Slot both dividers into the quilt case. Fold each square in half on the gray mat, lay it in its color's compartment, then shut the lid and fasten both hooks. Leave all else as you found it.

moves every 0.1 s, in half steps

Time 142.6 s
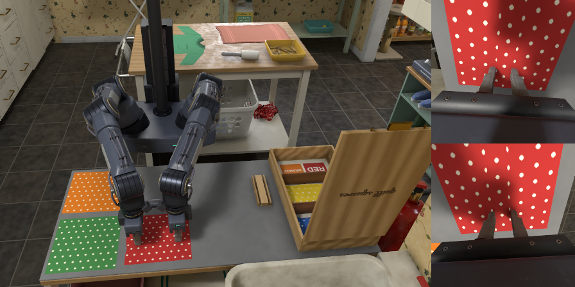C538 R445734424500600500513500401028e411663494 L475734428500600500487500599028e494663504

hold
R499506502500500500495 L501506503500502500496
hold
R499504502 L501506503500500500500
hold
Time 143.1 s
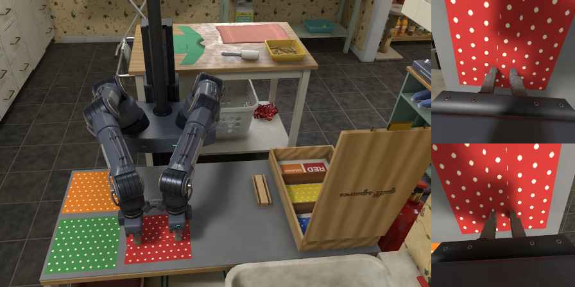C538 R445734424500600500513500401024e411663494 L475734428500600500487500599025e494663504

R499506502500500500495 L501506503500500500494
hold
hold
R499504502
R499504502500500500496 L501506503501500498496
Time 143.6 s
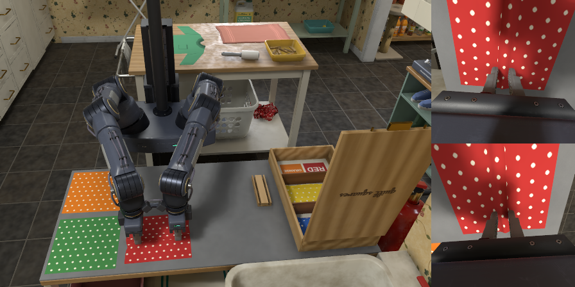C538 R445734424500600500513500401019e411663494 L475734428500600500487500599019e494663504

hold
L500506504500500500500
R499506504
R499506504500500500492 L501506503500500500492
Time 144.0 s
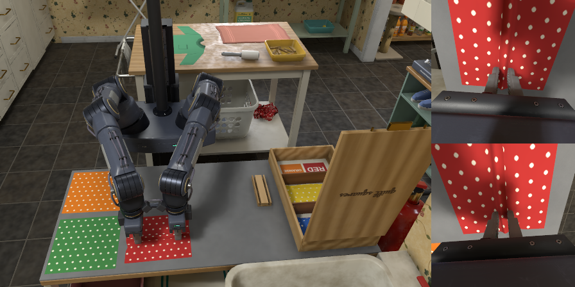C538 R445734424500600500513500401016e411663494 L475734428500600500487500599016e494663504

R499504502500500500492 L501506503500500500492
R499504502500500500495 L499506502500500500495
R499506502
hold
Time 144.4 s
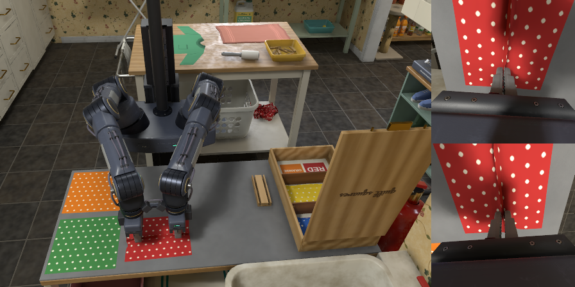C538 R445734424500600500513500401006e411663494 L475734428500600500487500599002e494663504

hold
hold
hold
R499504502
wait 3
R501498503 L500500504
R500490504 L500492504
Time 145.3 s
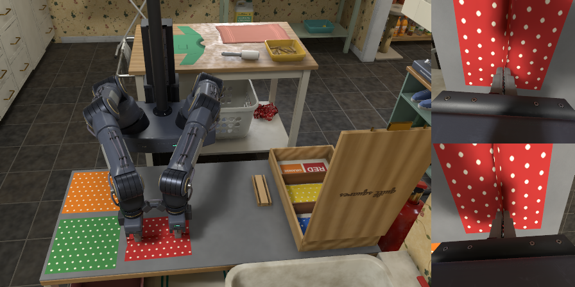C538 R445734424500600500513500401002e411663494 L475734428500600500487500599002e494663504

R500478506 L500478506
R499464508 L499464508
R499458508 L499456508
R499454508 L500454506
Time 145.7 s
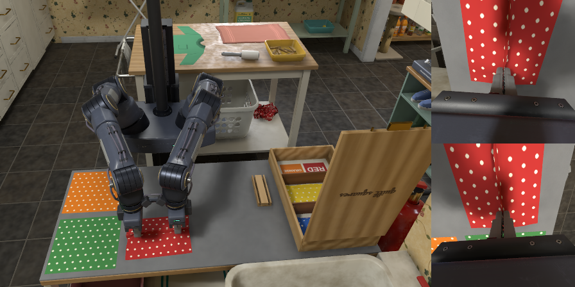C538 R445728425500600500513500401002e410659495 L475728429500600500487500599002e494659505

R499456508497500501500 L500454506498500499500
R497456507496500500500 L499456508496500499500
R499456508 L499456508496500499500
R499456508496500499500 L499458508496502499500
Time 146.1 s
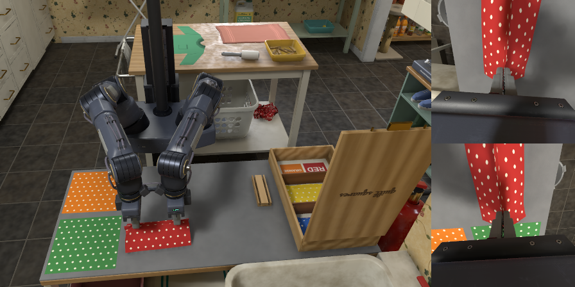C538 R444719426500600498513498401002e409654498 L475719430500600498487502599002e495654507

R499460513494502500500 L500460511494502500500
R496464516492502499500 L499464515492502499500
R498478516492502499500 L498478516492500499500
R499492515494500500500 L499492515494500500500
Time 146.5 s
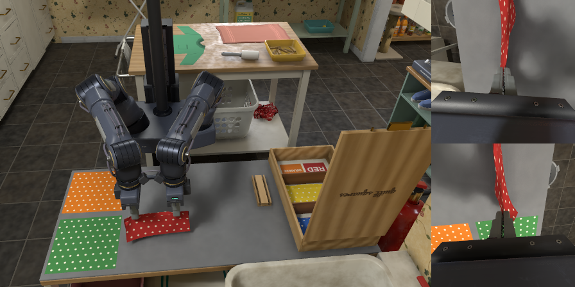C538 R444712428501600493512493401002e406646501 L475712432501600494488507599002e497646511

R498500510 L499500508
R499500504498500499500
R499500502
hold
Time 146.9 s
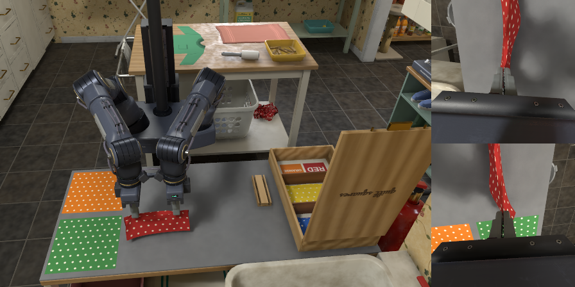C538 R444712429501600491511491401002e405644502 L475712433501600492488508599002e498644512

hold
hold
hold
hold
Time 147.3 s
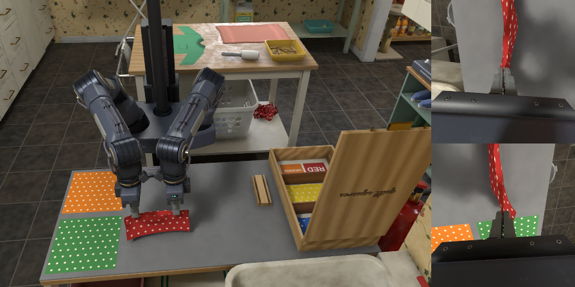C538 R444712429501600491511491401002e405643502 L475712433501600492488508599002e498644512

hold
hold
R499504504 L500504504
R499508508 L501508509
